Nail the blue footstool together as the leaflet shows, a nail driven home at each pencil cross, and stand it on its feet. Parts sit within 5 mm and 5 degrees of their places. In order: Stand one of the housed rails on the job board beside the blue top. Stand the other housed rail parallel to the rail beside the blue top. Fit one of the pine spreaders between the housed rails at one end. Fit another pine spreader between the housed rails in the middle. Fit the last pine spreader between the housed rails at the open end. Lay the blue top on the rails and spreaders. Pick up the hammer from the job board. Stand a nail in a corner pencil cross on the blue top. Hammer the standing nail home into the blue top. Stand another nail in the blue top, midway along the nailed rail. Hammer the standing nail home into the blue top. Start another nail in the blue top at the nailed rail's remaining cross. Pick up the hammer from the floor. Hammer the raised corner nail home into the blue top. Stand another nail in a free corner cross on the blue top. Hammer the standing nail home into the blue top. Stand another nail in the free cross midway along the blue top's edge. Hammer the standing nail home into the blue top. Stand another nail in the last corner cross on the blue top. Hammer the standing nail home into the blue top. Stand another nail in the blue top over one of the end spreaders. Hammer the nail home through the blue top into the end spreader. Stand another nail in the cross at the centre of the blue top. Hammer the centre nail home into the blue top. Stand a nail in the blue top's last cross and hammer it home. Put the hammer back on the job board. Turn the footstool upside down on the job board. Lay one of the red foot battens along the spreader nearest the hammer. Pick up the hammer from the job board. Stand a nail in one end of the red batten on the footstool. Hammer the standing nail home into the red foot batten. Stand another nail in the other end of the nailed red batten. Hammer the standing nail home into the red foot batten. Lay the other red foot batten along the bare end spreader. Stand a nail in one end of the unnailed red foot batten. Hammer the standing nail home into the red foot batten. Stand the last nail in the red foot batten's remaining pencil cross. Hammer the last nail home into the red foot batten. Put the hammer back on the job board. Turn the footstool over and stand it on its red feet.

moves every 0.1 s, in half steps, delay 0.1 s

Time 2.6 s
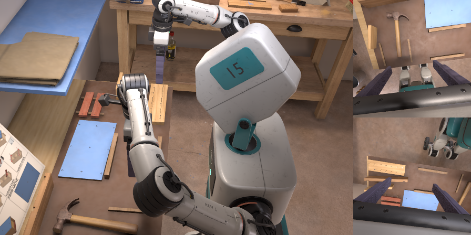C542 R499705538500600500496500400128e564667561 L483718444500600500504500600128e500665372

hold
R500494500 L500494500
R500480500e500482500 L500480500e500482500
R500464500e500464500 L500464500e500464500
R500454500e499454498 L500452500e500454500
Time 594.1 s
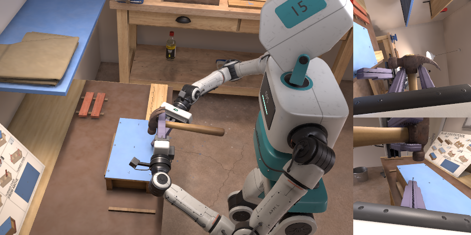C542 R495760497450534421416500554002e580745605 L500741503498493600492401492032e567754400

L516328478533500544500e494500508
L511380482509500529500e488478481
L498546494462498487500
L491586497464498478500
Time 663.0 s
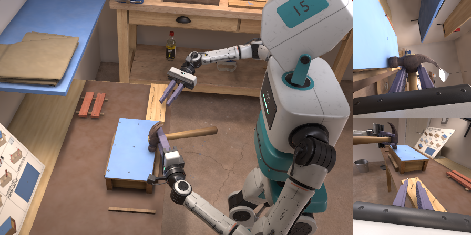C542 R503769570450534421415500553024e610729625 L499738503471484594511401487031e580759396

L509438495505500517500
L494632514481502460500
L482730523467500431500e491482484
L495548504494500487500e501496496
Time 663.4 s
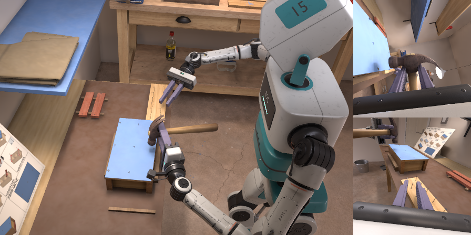C542 R503769570450534421415499553024e610728625 L498749505471494595496400493032e578758395

L514360479517498547500e509510508
L509330482526500550500e504516518
L507438496509500516500
L492632515481502460500
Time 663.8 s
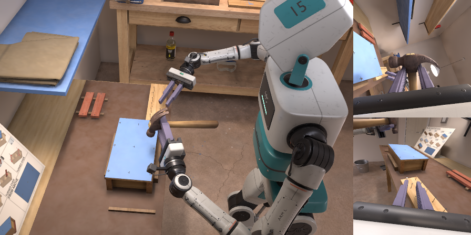C542 R503769570450534421415499553024e610728625 L500730502473480594519403485031e579759397

L484730522467500431500e490482480
L496546501494500487500e502496493
L514366479515498546500e507504502
L508362485508500527500
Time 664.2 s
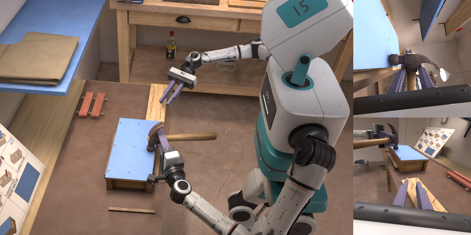C542 R503769570450534421415500553024e610728625 L499739503471486595510401489030e579758395

L510480497479502481500
L501534497479500473500
hold
hold
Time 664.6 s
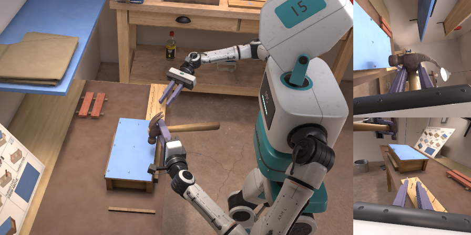C542 R503769570450534421415499553024e610728625 L500737502471500596500400500030e573748386

hold
hold
L500498500
L513484500491500526500
L531456499478500570500
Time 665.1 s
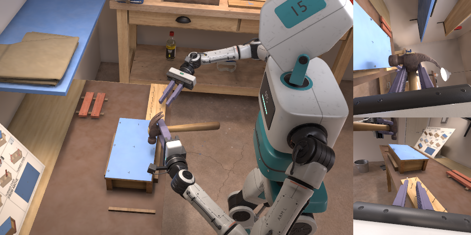C542 R503769570450534421415499553024e610728625 L500737502471500596502400500030e573748386

L539444498471500600500
L533452498469500606500e508494487
L525464498469500606500
L521466500467500609500
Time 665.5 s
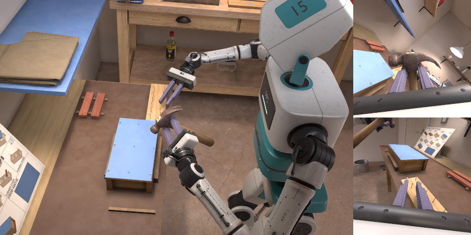C542 R503769570450534421415499553024e610728625 L507727502471500596568430521030e575747383

L517476501476500583500
L508488499489500537500
L502498499497500509511
hold
